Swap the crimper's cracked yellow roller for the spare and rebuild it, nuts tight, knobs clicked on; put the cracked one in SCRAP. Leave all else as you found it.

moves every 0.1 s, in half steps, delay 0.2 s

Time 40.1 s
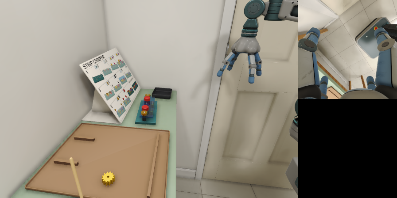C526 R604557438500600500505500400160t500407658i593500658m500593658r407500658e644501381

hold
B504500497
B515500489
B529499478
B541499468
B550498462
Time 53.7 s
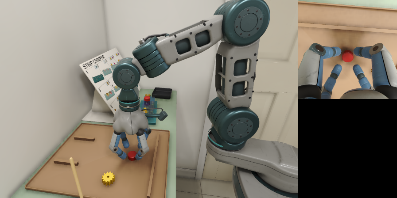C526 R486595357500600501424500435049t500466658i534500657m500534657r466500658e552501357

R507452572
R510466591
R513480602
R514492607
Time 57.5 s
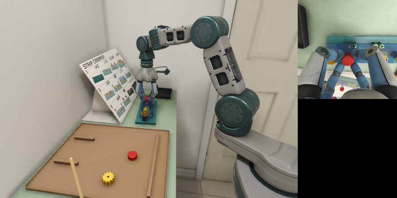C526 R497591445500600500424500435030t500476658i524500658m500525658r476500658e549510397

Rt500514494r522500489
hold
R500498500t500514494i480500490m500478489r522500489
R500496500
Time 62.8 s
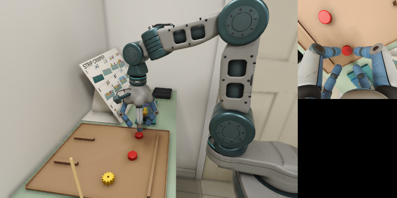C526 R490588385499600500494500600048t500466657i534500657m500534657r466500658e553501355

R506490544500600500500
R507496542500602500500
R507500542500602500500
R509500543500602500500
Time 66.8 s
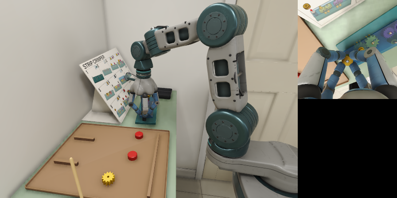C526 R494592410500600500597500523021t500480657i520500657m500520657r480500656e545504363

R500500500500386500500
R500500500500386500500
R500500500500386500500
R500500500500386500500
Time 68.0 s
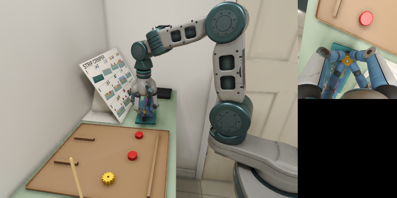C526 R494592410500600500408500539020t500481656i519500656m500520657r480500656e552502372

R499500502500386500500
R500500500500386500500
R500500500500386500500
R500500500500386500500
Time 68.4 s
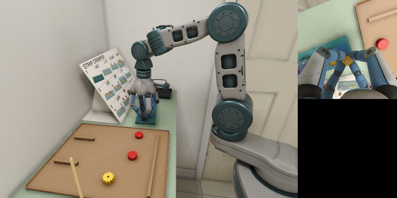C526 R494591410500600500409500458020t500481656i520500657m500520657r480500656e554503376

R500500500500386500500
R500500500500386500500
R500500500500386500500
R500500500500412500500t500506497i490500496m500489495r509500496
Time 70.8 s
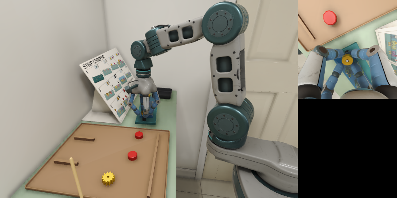C526 R494591410500600500491500600034t500474658i527500657m500527657r474500657e549503369

R500500500502614501500
R500500500500614500500
R500500500500614500500
R500500500500612500500
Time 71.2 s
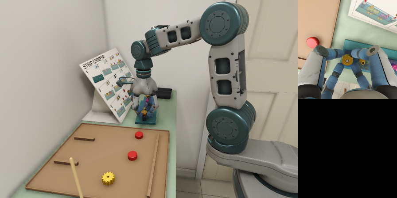C526 R494591410500600500575500566034t500474658i527500657m500527657r474500657e546503365

R500498500500612500500
R500500500500614500500
R501500498500614500500
R500500500500588500500
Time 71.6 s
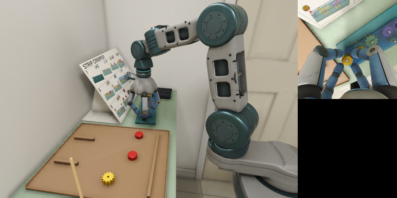C526 R494591410500600500600500499034t500474658i527500657m500527657r474500657e545503363

R500500500500544500500
hold
hold
hold
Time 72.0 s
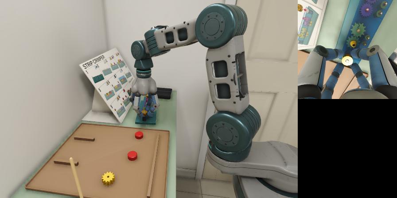C526 R494591410500600500587500450034t500474658i527500657m500527657r474500657e544504362

R500500500500498500500t500505500i496500500m500495500r505500500
R500500500500496500500
R500500500500494500500t500506500i496500500m500495500r505500500
R500500500500486500500i496500500m500496500r504500500
R500500500500454500500t500503498i497500498m500496498r504500498
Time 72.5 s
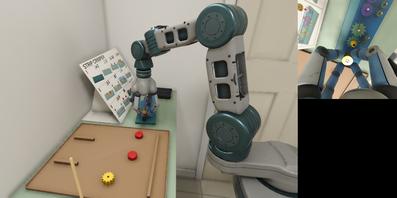C526 R494591410500600500588500452026t500478658i524500657m500523657r477500658e544504362

R500500500500418500500t500508496i489500495m500488494r512500494
R500500500500398500500t500513493i483500491m500481490r519500490
R500500500500390500500t500513493i481500490m500480489r520500489
R502500501500386500500i482500491r519500490
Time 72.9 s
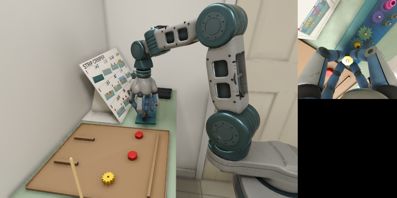C526 R494591410500600500598500482023t500479657i522500657m500521657r479500657e544504362

R502500501500386500500e516496517
R500500500500386500500m500481490
R500500500500386500500
R500500500500386500500
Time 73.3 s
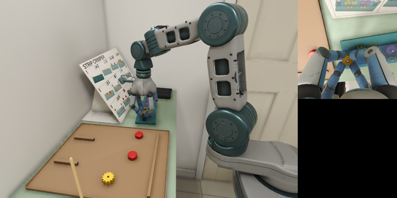C526 R494591410500600500580500560021t500480656i521500656m500520656r480500657e546503365

R499500502499386502500
R499500502500386500500
R499500502500386500500
R500500500500386500500
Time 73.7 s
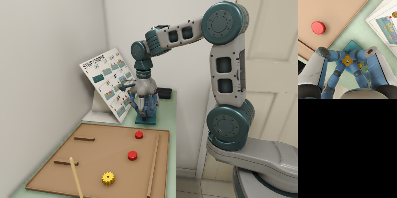C526 R494591410500600500509500600021t500480656i520500656m500520656r480500657e549503368

R500500500500386500500
R500500500500386500500
R500500500498386499500
R500500500500388500500
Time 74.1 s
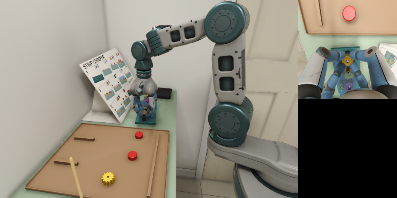C526 R495591410499600501424499565021t500480656i520500656m500520656r480500657e552502372

R498500499500386500500
R498500499500386500500
R498500499500386500500
R498500499500386500500
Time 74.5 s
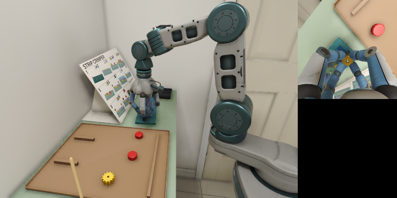C526 R494591410500600500401500488021t500480656i520500656m500520656r480500657e553503375

R498500499500386500500
R499500497500386500500
R501500498500386500500
R501500498500386500500
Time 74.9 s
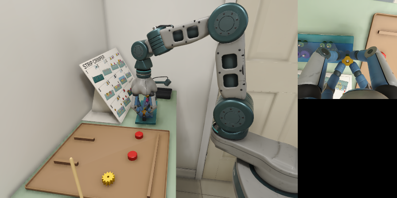C526 R494591410500600500434500425021t500480656i520500656m500520656r480500657e555503378

R501500498500394500500t500509496i487500494m500486493r514500493
R501500498500434500500t500503499i496500498m500495498r505500498
R501500498500486500500t500499500i501500500m500501500r499500500
R500500500500544500500t500497500i503500500m500503500r497500500
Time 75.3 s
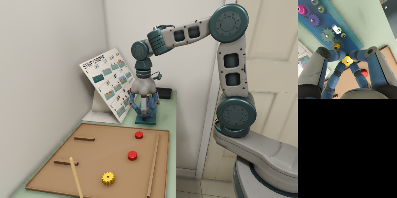C526 R494591410500600500510500401021t500480656i520500656m500520656r480500657e556503381

R500500500500588500500t500497500i503500500m500503500r497500500
R500500500500608500500
R500498500500612500500i501500500m500502500r497500500
R500498500500614500500t500499500
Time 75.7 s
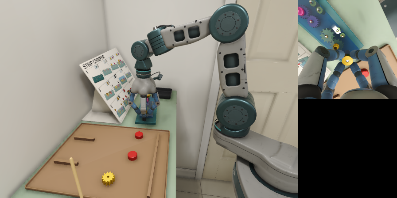C526 R494591410500600500478500402028t500477657i524500656m500523657r477500657e556503379

R500498500500614500500t500499500i501500500m500502500r498500500
R500500500500614500500t500498501i502500501
R502500501500614500500m500502501r499500501
R502500501500614500500
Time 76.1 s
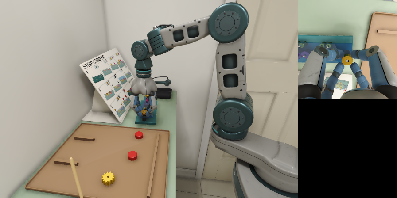C526 R494591410499600500419500442030t500475657i524500656m500525657r475500657e555503376

R499498502500614500500t500499500
R497498501498614499500r499500500
R500500500498614499500i501500500
R500500500500612500500
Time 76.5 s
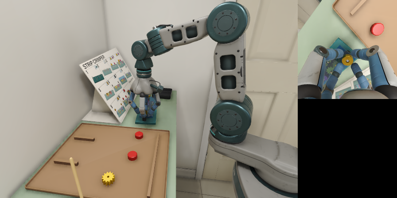C526 R494591410499600500402499522034t500474658i526500657m500527657r474500658e552502373

R501500498500612500500
R500500500500614500500
R500500500500614500500
R500500500500614500500
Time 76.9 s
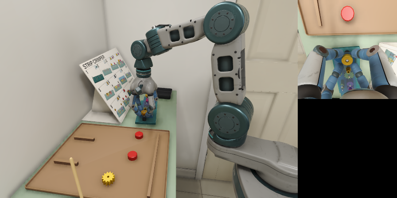C526 R494591410500600500451500587034t500473658i527500657m500527658r473500658e550503370

R500500500500614500500
R500500500500612500500
R500500500500612500500
R500500500500614500500
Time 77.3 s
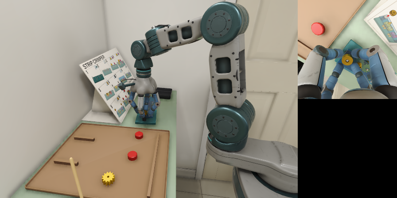C526 R494591410500600500532500595034t500473658i527500657m500527658r473500658e548503367

R500500500500614500500
R500500500500614500500
R500500500500614500500
R500500500501614498500
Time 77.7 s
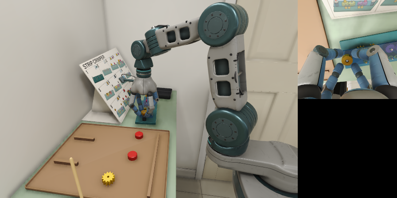C526 R494591410500600500595501530034t500473658i527500657m500527658r473500658e545503363

R500498500501606498500
R499500497500566500500
R500500500500524500500
hold
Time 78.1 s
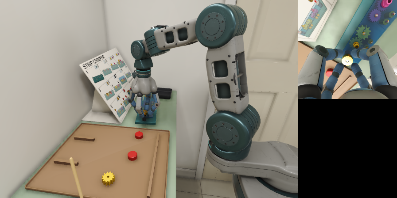C526 R494591410500600500589500454034t500473658i527500657m500527658r473500658e544504361

hold
hold
R500500500500498500500t500505500i496500500m500495500r505500500
R500500500500496500500
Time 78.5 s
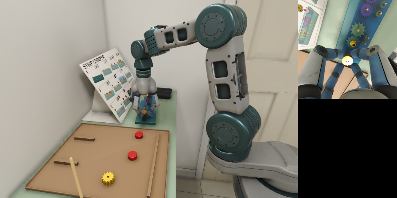C526 R494591410500600500587500450034t500473658i527500657m500527658r473500658e543504362

R500500500500494500500t500505500i496500500m500495500r505500500
R500500500502486501500t500504500i496500500m500496500r504500500
R500500500500454500500t500503499i496500499m500495498r505500498
R500500500500418500500t500507496i490500495m500488494r511500494
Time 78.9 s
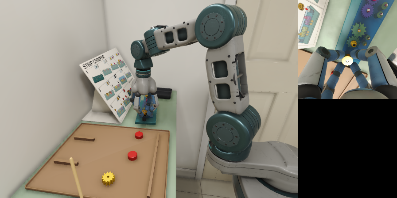C526 R494591410500600500590500455025t500478658i523500657m500523658r478500658e544504361

R500502500500398500500t500511493i484500491m500482490r517500490
R500500500500390500500t500513493i481500490m500479489r520500490e514496516
R500500500500386500500r519500490
R502498501500386500500
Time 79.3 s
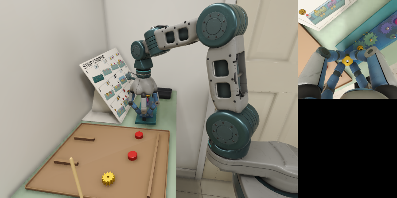C526 R494591410500600500598500522022t500480656i521500656m500521657r480500656e545503364

R500500500500386500500i483500491
R500500500500386500500
R500500500497386501500
R500500500498386499500
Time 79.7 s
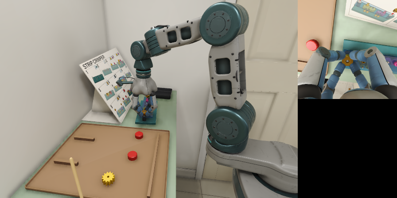C526 R494591410500600501548499587021t500480656i520500656m500521657r480500656e548503366

R500500500500386500500
R500500500500386500500
R500500500500386500500
R500500500500386500500
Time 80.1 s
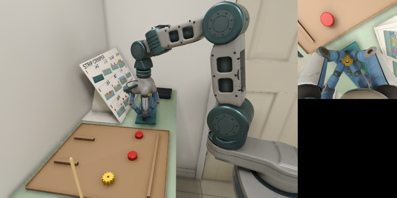C526 R494591410500600501477499597021t500480656i520500656m500521657r480500656e549503368

R500500500500386500500
R500500500498386499500
R500500500498386499500
R500500500500386500500
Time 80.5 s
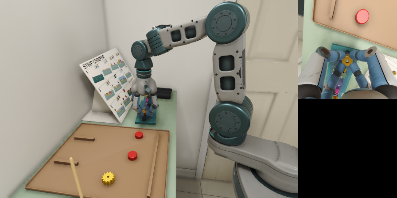C526 R494591410500600500408500539021t500480656i520500656m500521657r480500656e552503372

R498500499500388500500
R498500499500388500500
R498500499500386500500
R500500500500386500500
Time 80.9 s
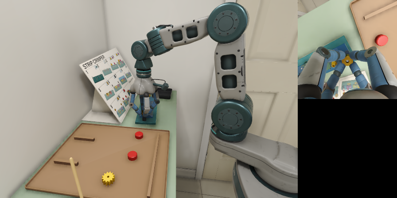C526 R494591410500600500409500458021t500480656i520500656m500520657r480500656e554503376

R500500500500386500500
R498500499500394500500t500509496i487500493m500485492r514500493
R498500499500434500500t500503499i496500498m500495498r505500498
R500500500502484501500t500499500i501500500m500501500r499500500
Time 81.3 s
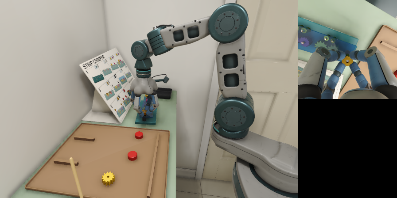C526 R494591410500600500469500405021t500480656i520500656m500520657r480500656e556503379

R501500498502542501500t500497500i503500500m500503500r497500500
R501500498500588500500m500503500r497500500
R500500500500610500500t500498500
R499498502500614500500
